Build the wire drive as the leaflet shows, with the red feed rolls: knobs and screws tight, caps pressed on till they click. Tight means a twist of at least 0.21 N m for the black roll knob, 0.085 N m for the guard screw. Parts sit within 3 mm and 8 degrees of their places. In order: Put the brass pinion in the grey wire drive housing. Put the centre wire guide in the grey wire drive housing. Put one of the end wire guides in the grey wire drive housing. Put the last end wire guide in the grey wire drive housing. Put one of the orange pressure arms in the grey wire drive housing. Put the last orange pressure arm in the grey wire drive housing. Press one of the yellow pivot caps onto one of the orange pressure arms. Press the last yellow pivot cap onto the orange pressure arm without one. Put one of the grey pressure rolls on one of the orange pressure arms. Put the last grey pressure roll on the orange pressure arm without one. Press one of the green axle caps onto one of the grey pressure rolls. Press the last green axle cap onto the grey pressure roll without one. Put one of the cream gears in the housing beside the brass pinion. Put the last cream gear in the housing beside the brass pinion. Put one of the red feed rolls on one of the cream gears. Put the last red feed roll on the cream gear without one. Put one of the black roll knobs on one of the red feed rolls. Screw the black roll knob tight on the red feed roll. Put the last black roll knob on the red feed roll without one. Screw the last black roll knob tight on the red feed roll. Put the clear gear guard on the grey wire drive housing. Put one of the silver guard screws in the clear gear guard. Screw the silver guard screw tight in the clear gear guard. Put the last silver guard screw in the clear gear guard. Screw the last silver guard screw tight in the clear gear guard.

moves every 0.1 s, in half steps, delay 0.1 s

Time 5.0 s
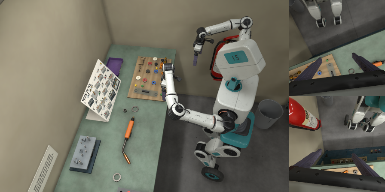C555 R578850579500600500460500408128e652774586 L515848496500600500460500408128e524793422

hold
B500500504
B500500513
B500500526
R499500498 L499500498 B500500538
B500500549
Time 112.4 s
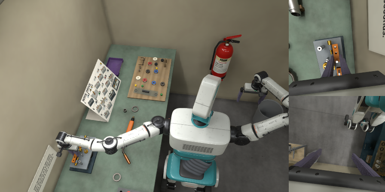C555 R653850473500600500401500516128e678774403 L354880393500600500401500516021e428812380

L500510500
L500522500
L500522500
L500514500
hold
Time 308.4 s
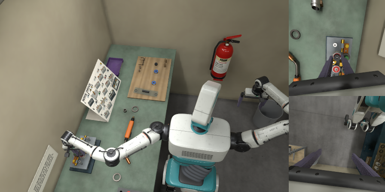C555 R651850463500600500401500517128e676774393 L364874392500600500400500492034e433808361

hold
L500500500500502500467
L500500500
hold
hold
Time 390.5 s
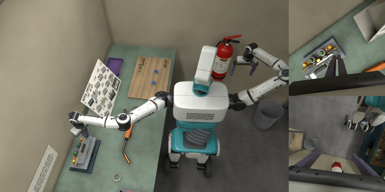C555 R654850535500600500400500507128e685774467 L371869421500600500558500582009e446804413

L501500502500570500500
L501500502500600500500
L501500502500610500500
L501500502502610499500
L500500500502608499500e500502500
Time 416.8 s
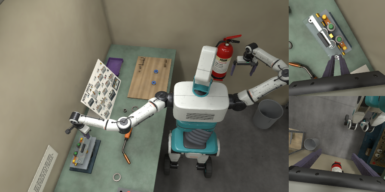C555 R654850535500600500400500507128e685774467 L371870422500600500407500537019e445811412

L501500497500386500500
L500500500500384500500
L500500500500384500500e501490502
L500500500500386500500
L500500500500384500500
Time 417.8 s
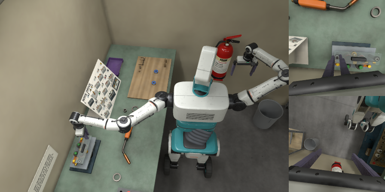C555 R654850535500600500400500507128e685774467 L371870422500600500528500404019e446809412

L500500500500384500500
L500500500500384500500
L500500500502386499500
L500500500502386499500
L500500500500384500500
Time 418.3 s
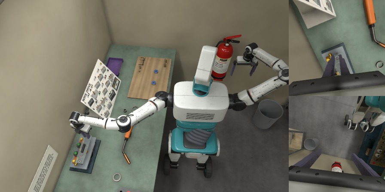C555 R654850535500600500400500507128e685774467 L371870422500600500598500483019e446807412

L500500500500412500500e503488501
L500500500500460500500
L500500500500490500500
hold
L500500500
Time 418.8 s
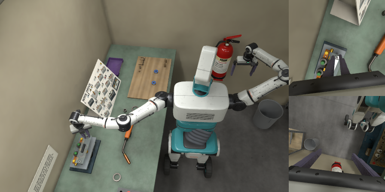C555 R654850535500600500400500507128e685774467 L371870422500600500594500534019e446806413

L500500500500500500482
hold
hold
hold
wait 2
L500500500500528500500
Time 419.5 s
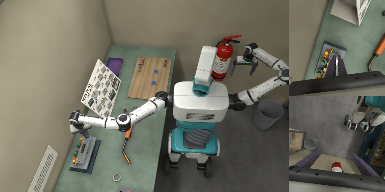C555 R654850535500600500400500507128e685774467 L371870422500600500594500534009e446806413

L500500500500574500500
L500500500500604500500
L500500500500614500500
L498500501501616502500
L498500501501616502500
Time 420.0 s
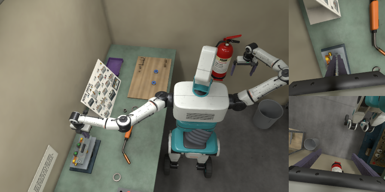C555 R654850535500600500400500507128e685774467 L372870422500600500583500444009e446808412

L498500501500614500500
L496500501500614500500
L496500501501616502500e500496500
L496500501501616502500
L496500501501616502500
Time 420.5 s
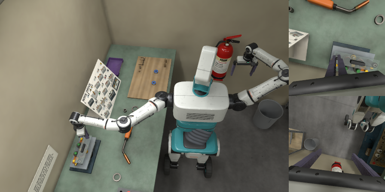C555 R654850535500600500400500507128e685774467 L372870421500600500498500400009e446809412

L497500503501616502500
L497500503501616502500
L497500503500616500500
L498500505500616500500
L498500505503616501500
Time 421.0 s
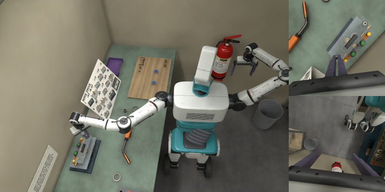C555 R654850535500600500400500507128e685774467 L372870421500600499405500468009e446811412

L498500505502616499500
L498500507500616500500e501494502
L500500506501616502500
L500500506502616499500
L500500506502616499500
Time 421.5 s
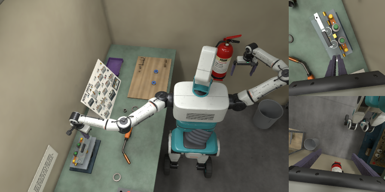C555 R654850535500600500400500507128e685774467 L371870421499600499422500563008e446811412

L502500506502616499500
L501500504502590499500
L499500503500542500500
hold
hold
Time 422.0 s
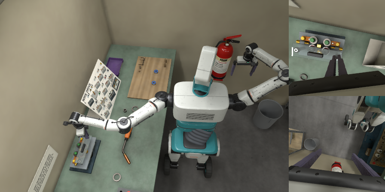C555 R654850535500600500400500507128e685774467 L372870421500600500485500599009e446812412

L499500503502500499514
L499500503502500499509
L499500503501500502500
hold
hold
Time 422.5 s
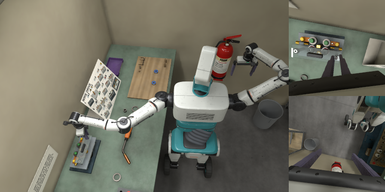C555 R654850535500600500400500507128e685774467 L371870422500600500486500599018e446812412

hold
L500498500500492500500
L500490500500456500500
L500484500499416498500
L500488500499400498500
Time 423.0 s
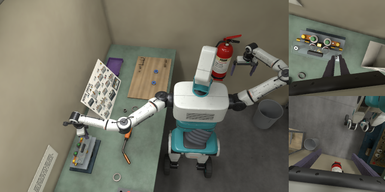C555 R654850535500600500400500507128e685774467 L371869422500600500462500593018e445811412

L500496500500398500500e502490499
L500500500500396500500
L500500500500396500500
L500502500500396500500
L500500500500396500500
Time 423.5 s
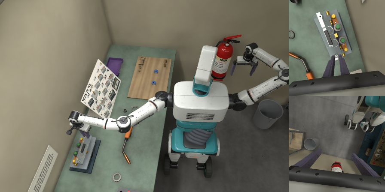C555 R654850535500600500400500507128e685774467 L371868422500600500402500518018e445810412

L500500500500398500500
L500500500500406500500e500494500
L500500500500440500500
hold
hold
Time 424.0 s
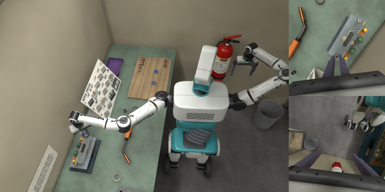C555 R654850535500600500400500507128e685774467 L371868422500600500416500445018e446809412

hold
hold
L500500500500500500482
hold
hold
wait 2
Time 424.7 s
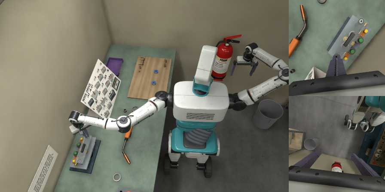C555 R654850535500600500400500507128e685774467 L371868422500600500416500445000e446809412

hold
L500502500
L500510500
L500520500
L500526500
L500538500
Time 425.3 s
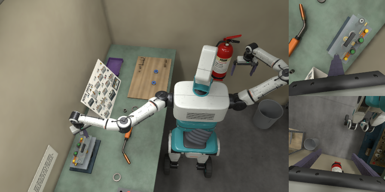C555 R654851535500600500400500507128e685774467 L371869422499600500416499445000e446810412

L500542500
hold
L493508498499500498500
hold
hold
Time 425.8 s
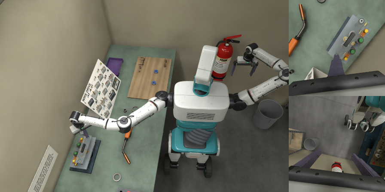C555 R654850535500600500400500507128e685774467 L371869421498600500416499445000e446810412

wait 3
L498506501
L498504501
L498502501
L500504500
L503508501
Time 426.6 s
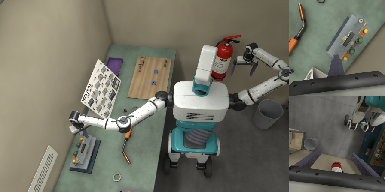C555 R654850535500600500400500507128e685774467 L371869421498600500416498445000e446810412

L503518501
L503532501
L503540501
hold
hold
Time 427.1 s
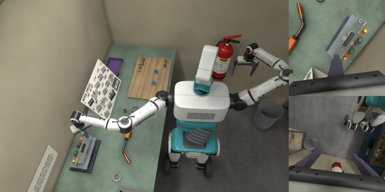C555 R655851535500600500400500507128e685774467 L371869421496600499417496445000e446810411

L505540502503518490500
L507540502504538488500
L507542502503566490500
L504542500500592494500
L504542499500604496500
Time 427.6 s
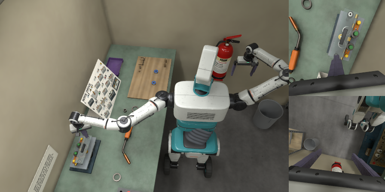C555 R655851535499600500400499507128e685774467 L371869422500600501401500489000e445811413

L502542499502598495500
L499542498502562495500
hold
L496542500501504497500
L496542500501502497500
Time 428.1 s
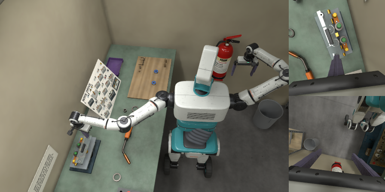C555 R655851535499600500400499507128e685774467 L372869422500600501407500536000e445811412

hold
L496538500
L494528500499500498500
L493516498501500502500
L493506498
L493498498
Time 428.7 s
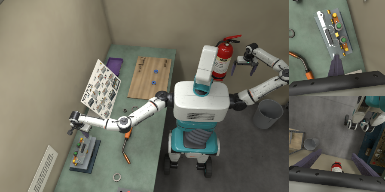C555 R654850535500600500400500507128e685774467 L372869422500600501407500536000e446811412

L494496500
hold
hold
L500500500
L501500502500500500521
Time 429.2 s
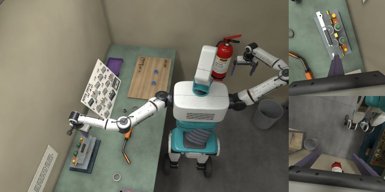C555 R654850535500600500400500507128e685774467 L371868422500600501407499536000e445811412

L507490514500498500500
L516484532500496500500e510482492
L530492563498490501500e514488486
L544504590500486500500
R500502500 L551510607502484499500
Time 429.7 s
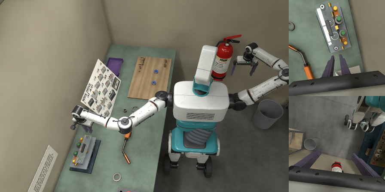C555 R654850535500600500400500507128e685773467 L378866435499600500404499529021e448809409

L553512613501482497500
L556512616501482497500
L556512616501482497500
L554512614502482499500
L554512616502482499500
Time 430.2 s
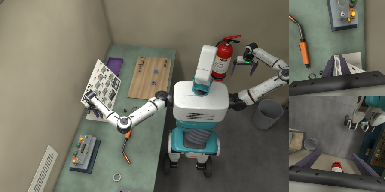C555 R654850535500600500400500507128e685774467 L394870470499600500401499511021e445809413

L556512616501482497500
L554512614501482497500
L554512614502482499500
L555510614502482499500
L555510614502482499500e462512576
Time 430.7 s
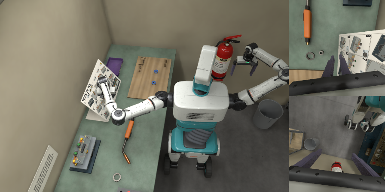C555 R654850535500600500400500507128e685774467 L408873499499600500400499495021e435808429

L554512615502482499500e464518586
L554512615502482499500e469516595
L553512613500482500500e475522599
L553510613500482500500
L554510615502482499500
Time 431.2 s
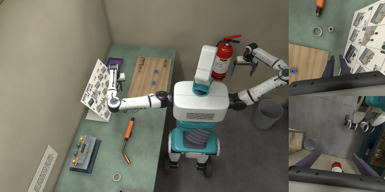C555 R654850535500600500400500507128e685774467 L423875531499600500403499477021e426814457

L555512614502482499500
L554512614503482501500
L554512615503482501500
L555512614502482499500
L554510614502482499500
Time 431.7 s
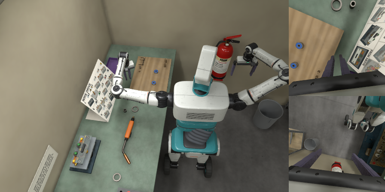C555 R654850535500600500400500507128e685774467 L438879563500600500408500460021e431823489

L554510614503482501500e554510610
L553510613501482502500
L551510613503482501500
L548512606503484501500
L541516593503486501500
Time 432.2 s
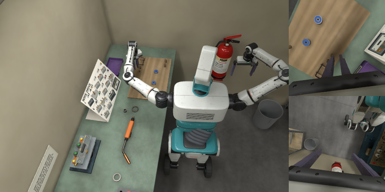C555 R654850535500600500400500507128e685774467 L453882594501600499416500445021e452825520

L526528565503490503500
L511536534
L501526515
hold
hold
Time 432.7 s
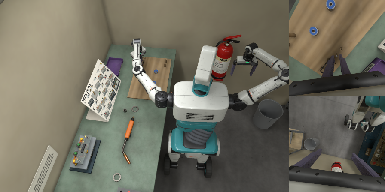C555 R654850535500600500400500507128e685774467 L458888604499600500419500441021e464825529

hold
L499516503
L500528504
L501530502
L500524500
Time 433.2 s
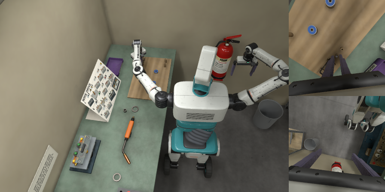C555 R654850535500600500400500507128e685774467 L458893604499600500419500441021e465827529

hold
L501504502
hold
L500500500
L500500500500500500479
hold
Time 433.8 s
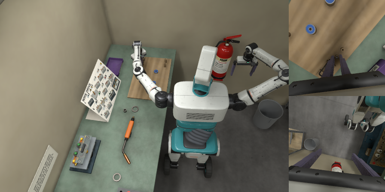C555 R654850535500600500400500507128e685774467 L458895604499600501419500441021e465828529

L500500500
hold
L500496500
L500480500
L500462500
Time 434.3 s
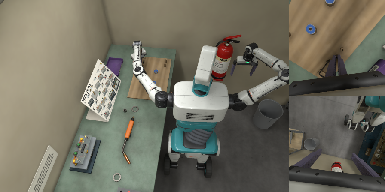C555 R654850535500600500400500507128e685774467 L458893604499600501419500442009e465827529

L500458500
L500462500
L499478498
hold
hold
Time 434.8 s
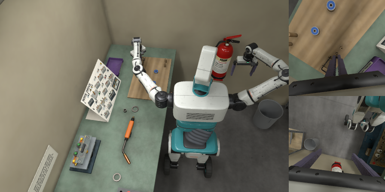C555 R654850535500600500400500507128e685774467 L457885604499600501419500441009e464824529

hold
B500500495
B500500482
B500500468
L505500502 B500500465
R502500499 B500500475
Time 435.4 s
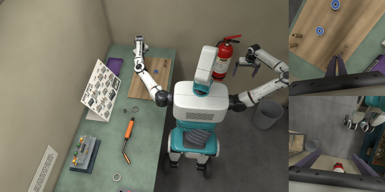C555 R660850528500600500401500514128e687774457 L469885611500600500415500447009e472824537

L498500501 B498500491
R498500501 L493500499 B491500500
B480500502
B469500501
B459500500
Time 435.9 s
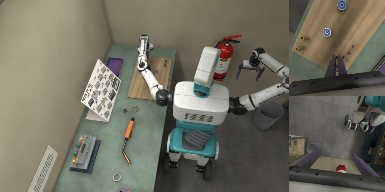C555 R661851518500600500401500517128e686774447 L472885606499600500414500449009e472824530

B451500500
B444500500
B440500499
B437500499
B436500500
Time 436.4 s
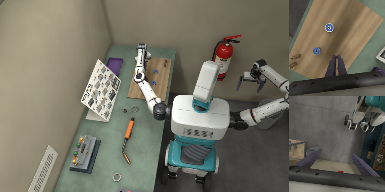C555 R656850486500600500401500517128e680774416 L467885575499600501414500450009e467824499

B436500500
B439500500
B444500500
B451500500
B458500500
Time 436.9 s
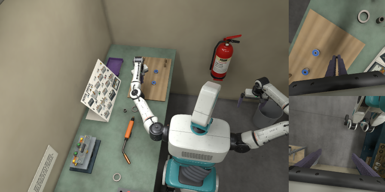C555 R650850454500600500401500517128e675774384 L461885542499600501414500450009e461824467

B467500500
B478500500
B489500500
hold
hold
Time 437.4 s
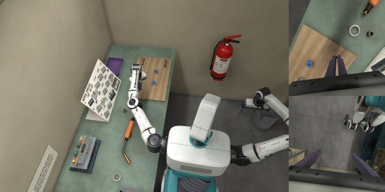C555 R648850443500600500401500517128e673774373 L459885531500600501414500450009e459824456

hold
hold
hold
hold
L490490485500492500500
L479480466500480500500
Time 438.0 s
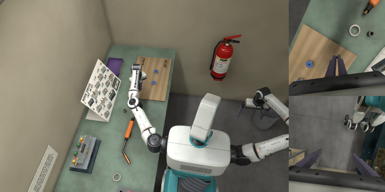C555 R648851444500600500401500517128e673774373 L459884531499600501415500447009e457824455

L460480437499464498500
L446484413499450498500
L439484398499442498500
L436482391496438497500
L436482391496436497500
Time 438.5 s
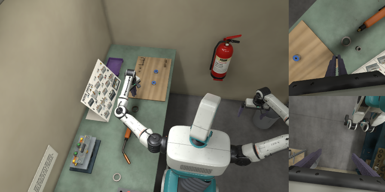C555 R648850444500600500401500517128e673774373 L444879507499600501448500414009e431827434

L434482392497436499500
L434482392499438498500
L433482390498438496500
L436482391496436497500
L436484391497436499500
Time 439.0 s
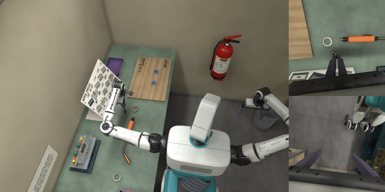C555 R648850443500600500401500517128e673774373 L428874480499600501501501400009e416819403

L434484392499438498500e486462384
L434482392499438498500e496472388
L435482394499436498500e505476397
L435482394497438499500
L435482394498438501500
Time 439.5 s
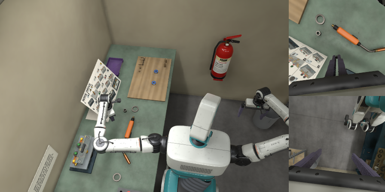C555 R648850444500600500401500517128e673774373 L409870450500600500558500419009e416810372

L435482394500438500500
L435482394500438500500
L433482395498438501500e529490432
L433482395497438499500e529494441
L435484394498438501500e530488447
